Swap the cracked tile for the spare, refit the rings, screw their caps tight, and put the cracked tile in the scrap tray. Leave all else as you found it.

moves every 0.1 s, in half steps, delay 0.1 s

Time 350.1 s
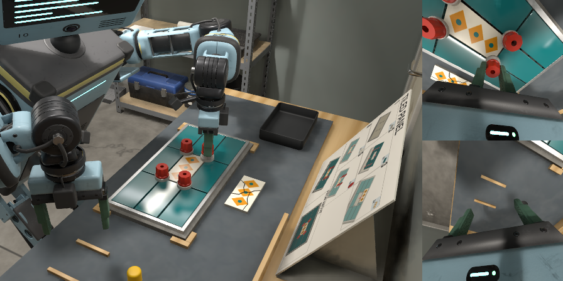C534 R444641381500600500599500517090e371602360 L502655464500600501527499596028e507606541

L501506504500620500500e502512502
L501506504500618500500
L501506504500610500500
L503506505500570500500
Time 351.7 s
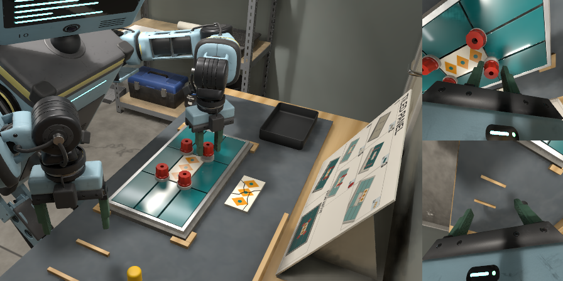C534 R444641381500600500599500517090e372603360 L502656465500600501577499563039e507608541

L500500500500380500500e496482503
L500500500500380500500
L500498500498380500500
L500498500498380500500
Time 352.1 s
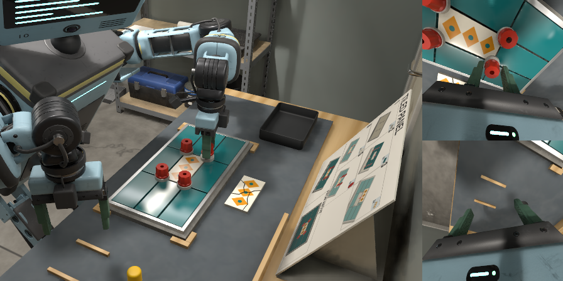C534 R444641381500600500599500517090e372603360 L502656465500600501498499600039e506605541

L500500500500380500500
L500500498500380500500e495482497
L500498498500380500500
L500498500500380500500
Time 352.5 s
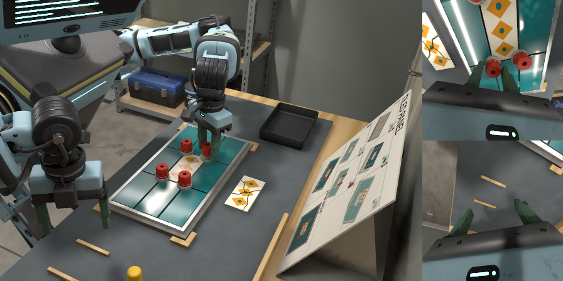C534 R444641381500600500599500517090e372603360 L502656464500600501421500561039e505602541

L500500500500380500500e494478499
L500500500500380500500
L498498500500382500500
L498500500500380500500
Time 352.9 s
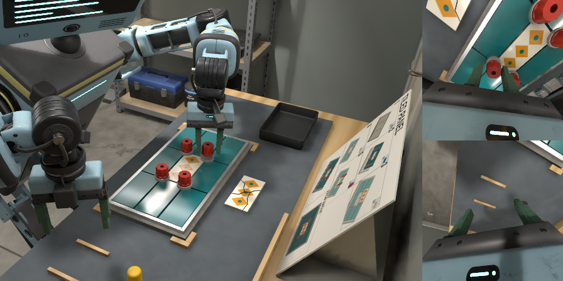C534 R444641381500600500599500517090e372603360 L502655465500600501403500476039e504598542

L500498498500380500500e491476498
L500498500500380500500
L500498500500382500500
L500500500500380500500
